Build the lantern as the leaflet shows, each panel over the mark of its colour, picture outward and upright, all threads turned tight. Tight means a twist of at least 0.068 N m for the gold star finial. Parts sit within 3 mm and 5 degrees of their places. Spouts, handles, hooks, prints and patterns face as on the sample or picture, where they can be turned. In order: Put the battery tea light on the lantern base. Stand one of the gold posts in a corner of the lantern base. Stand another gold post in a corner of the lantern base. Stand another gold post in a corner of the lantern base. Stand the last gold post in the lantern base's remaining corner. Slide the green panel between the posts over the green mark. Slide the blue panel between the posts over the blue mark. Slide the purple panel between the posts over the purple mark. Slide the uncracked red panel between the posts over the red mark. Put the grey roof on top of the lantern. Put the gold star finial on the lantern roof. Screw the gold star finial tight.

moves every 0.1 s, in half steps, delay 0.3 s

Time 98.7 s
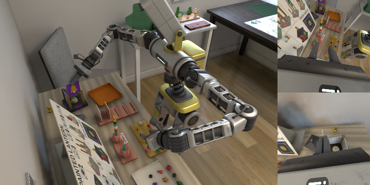C540 R401702515435557449438500579002e459666611 L508687408452558566581500558031e600657401

R500556498e499518496
R500564498e496516491
R500570500
R500566500
R502550500
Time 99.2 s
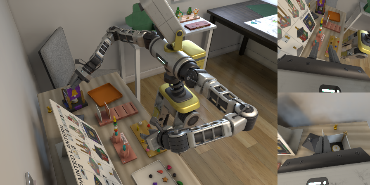C540 R401713515434556450439500579003e459669610 L508687408452558566581500558031e600656401

R502534500
R502518500
R502510498
hold
hold
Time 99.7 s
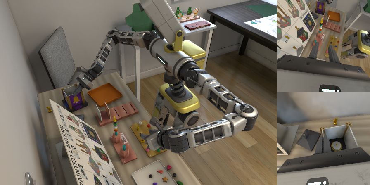C540 R400724515434557451440500580003e459674609 L508687408452558566581500558031e600657401

hold
R500500500500500500500
hold
hold
hold
R500500500500498500522
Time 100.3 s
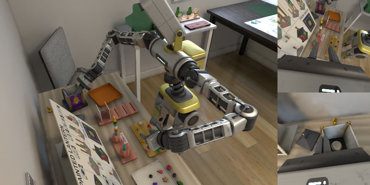C540 R400724515434557451441500580002e458675608 L508687408452558566581500558031e600657401

hold
hold
hold
R500496500
R500490500500498500500
R504482497500494500500
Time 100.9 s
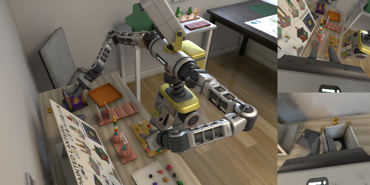C540 R401724515434557451440500580024e458675608 L508687408452558566581500558031e600657401

R509474494502490500500
R518470490502486500500
R534476485502478500500
R545486480504470499500
R550492475506464499500
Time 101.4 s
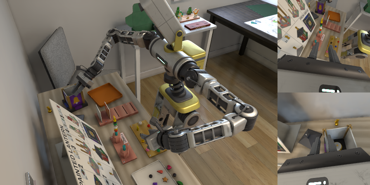C540 R403719514438557447434499575024e459671610 L508687408452558566581500558031e600657401

R552496475506462499500
R556498474505460497500
R556500476505460497500e495472497
R554500476506462499500
R554500476506462499500
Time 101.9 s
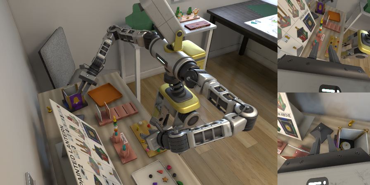C540 R416717507459561432413498550024e460667612 L508687408452558566581500558031e600657401

R556502476506462499500
R557502478504462499500
R557504480504460499500
R557504478506460499500
R557506478506460499500
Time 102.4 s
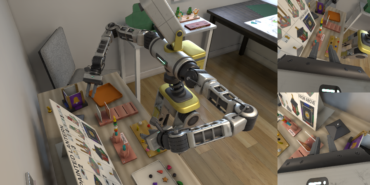C540 R431717501486565425401497516024e458662609 L508687408452558566581500558031e600657401

R555508480506462499500
R554510483506462499500
R550510483504462499500
R544510487504464497500
R533510491504470499500
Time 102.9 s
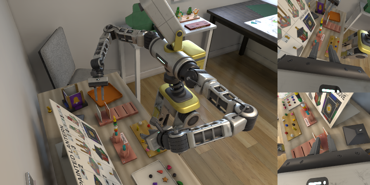C540 R447718495514569429402498479024e454664603 L508687408452558566581500558031e600657401

R522508495504478499500
R512506498502488500500
R504508499
R500510500
hold
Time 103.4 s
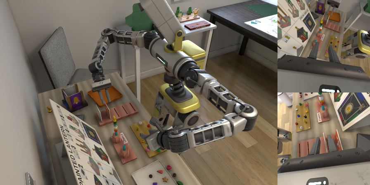C540 R455721493531570436410500456024e452667597 L508687408452558566581500558031e600657401

hold
hold
R498508500
R496518503
R496528503
R498532502502500500500
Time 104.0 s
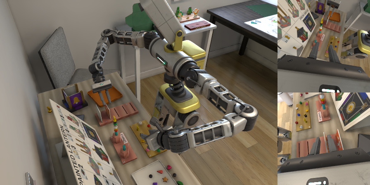C540 R455722493531570436410500456024e451668597 L508687408452558566581500558031e600657401

R498526500e496500491
R498516500e496496493
Re500500498
hold
R500500500
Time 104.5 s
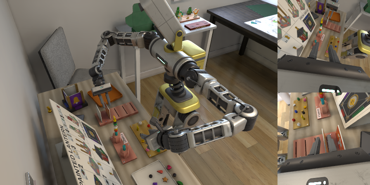C540 R454729493531571437410500456024e451669596 L508688408452558566581500558031e600657401

R500500500500500500476
hold
hold
hold
hold
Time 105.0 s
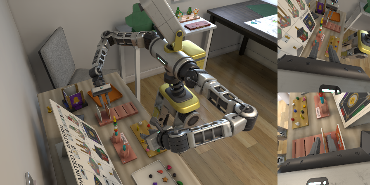C540 R454729493531571437410500456010e451670596 L508687408452558566581500558031e600657401

hold
R500494500
R500486500
R500474500500504500500
R498466498500510500500
R496458499500520500500
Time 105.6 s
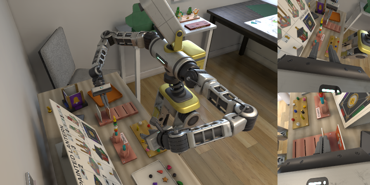C540 R454728493531571437410500456002e451669596 L508687408452558566581500558031e600657401

R494454499500528500500
R490454500500534500500
R490456500500536500500
R488456501500538500500
R486456501500538500500
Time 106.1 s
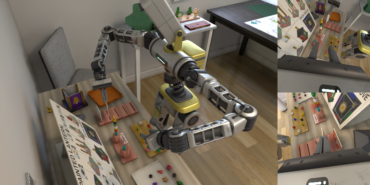C540 R452717493517571432403500476002e453662600 L508687408452558566581500558031e600657401

R484456503500540500500
R482456504500540500500
R482456504500540500500
R481458506500540500500
R479458506500538498500e501478496
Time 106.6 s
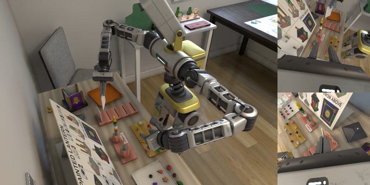C540 R448705494491571430401500512002e455653603 L508687408452558566581500558031e600657401

R477460509500538498500e500476492
R475460509500540500500e498478488
R472462512500540500500e497480486
R470464514500538500500e499476484
R470464514500538500500
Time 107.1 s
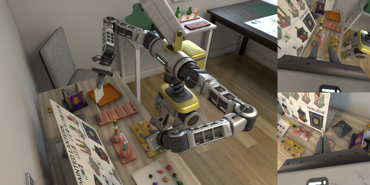C540 R443693496467571438412500547002e455648602 L508687408452558566581500558031e600657401

R468468515500538500500
R466470515500538500500
R463470518500540500500
R463474520500540500500
R461478520500538500500
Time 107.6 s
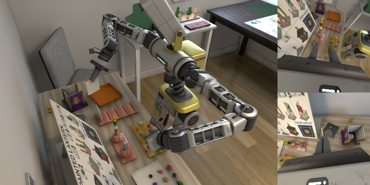C540 R434684500447571454434500575002e454642597 L508687408452558566581500558031e600657401

R459482521500538500500
R460486523500538500500
R460488523500538502500e499482476
R458492523500538502500
R458496523500538500500
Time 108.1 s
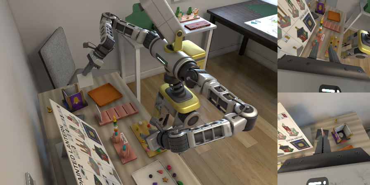C540 R423678506434571476466500594002e453638591 L508687408452558566581500558031e600657401

R460504525502538500500
R460510525502538500500
R462512522500538500500
R464516522500538500500
R468524521500538502500
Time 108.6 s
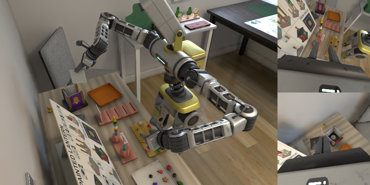C540 R412678513430571502503499600002e452636584 L508687408452558566581500558031e600657401

R471528518500538502500
R477530517500538500500
R481532516500538500500e494510462
R486534513500538500500
R492530510500538500500
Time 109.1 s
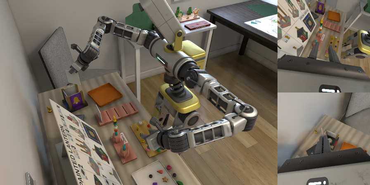C540 R403684519435571528539499592002e449639574 L508687408452558566581500558031e600657401

R496528509500538500500e498512460
R500526508500536500500e501502457
R501522506500532500500e504498460
R503516504500528500500e503502467
R502510502500520500500e503500475
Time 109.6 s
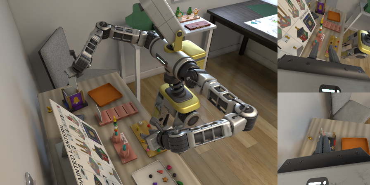C540 R401693522449571549569499572002e448642563 L508687408452558566581500558031e600657401

R500508502500512500500e503498483
R500508500e502498491
R500508500
R500504500500500500500
hold
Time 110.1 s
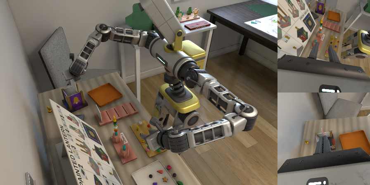C540 R401696522458571557580499560002e449642557 L508687408452558566581500558031e600657401

hold
R500500500
hold
R500502500
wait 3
R502500508500502502500
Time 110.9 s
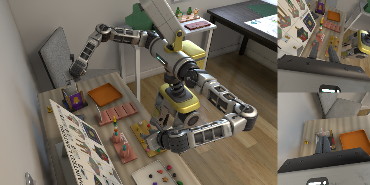C540 R401697522458571557580499560002e449642557 L508687408452558566581500558031e600657401

R506502517503502504500
R511504532505502505500
R513506542507504505500
R512508536505504505500
R509512525505502503500
R505514513502502502500
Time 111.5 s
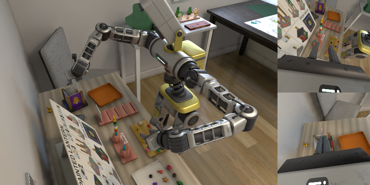C540 R404698529457568560581500558002e449642562 L508687408452558566581500558031e600657401

R501514504
R500510500
R502506500
R504504497
R503502495
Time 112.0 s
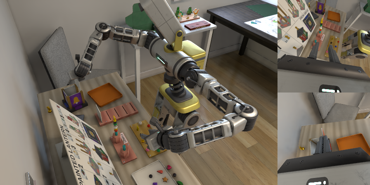C540 R405701532457566562582500557002e448643564 L508687408452558566581500558031e600657401

R500502498497500496500
R496504503493500495500
R495506505491500496500
R497504505493500495500
R498502502
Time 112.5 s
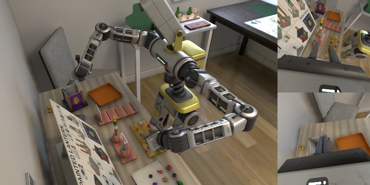C540 R405702532458568560582500557002e448643565 L508687408452558566581500558031e600657401

hold
hold
R500510500
R500524502
R498542502
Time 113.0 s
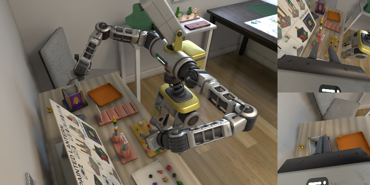C540 R404702533460571558582500557002e448644566 L508687408452558566581500558031e600657401

R498558500
R500566500
R500564500
R500554500
R500542500
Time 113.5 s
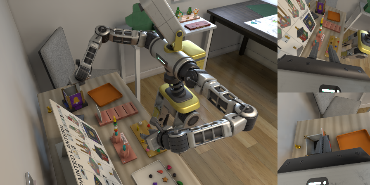C540 R404715533460571558582500557002e447650565 L508687408452558566581500558031e600657401

R500526500
R500514500
hold
hold
hold
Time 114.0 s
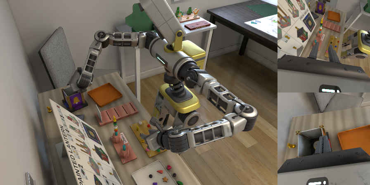C540 R404725533460571558582500557002e446656563 L508687408452558566581500558031e600657401

R500502500500500500522
hold
hold
hold
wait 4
R500496500
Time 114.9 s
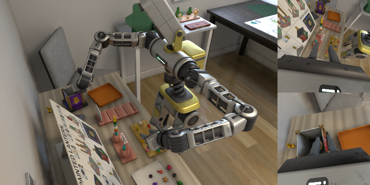C540 R404725533460571558582500557024e446656563 L508687408452558566581500558031e600657401

R500490500
R500478498500498500540
R498466492500494500540
R499460478500486500540
R498458460500476500526
R496464444500470500500
R495476429500466500500e506482470
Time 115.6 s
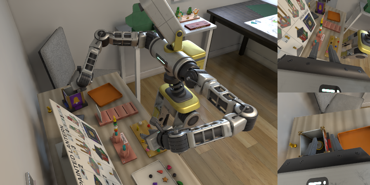C540 R404719532457571557580501560069e446652564 L508687408452558566581500558031e600657401

R496488423500462500500e507484466
R497496419500460500500
R497504419500462500500
R498510421500462500500
R498520423500462500500
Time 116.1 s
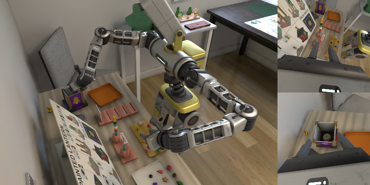C540 R403713514442571541558500582086e448647556 L508687408452558566581500558031e600657401

R498528425500462500500
R500536431500460500500
R500544441500460500500
R499544455498464500500
R499538467498468500500
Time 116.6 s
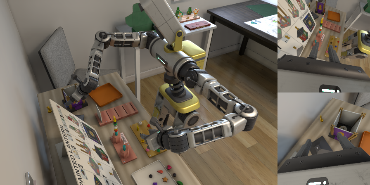C540 R402717492431571518525500597086e449652548 L508687408452558566581500558031e600657401

R500528480500474500500
R500518490500482500500
R499512496500490500500
R502512500
R500510500
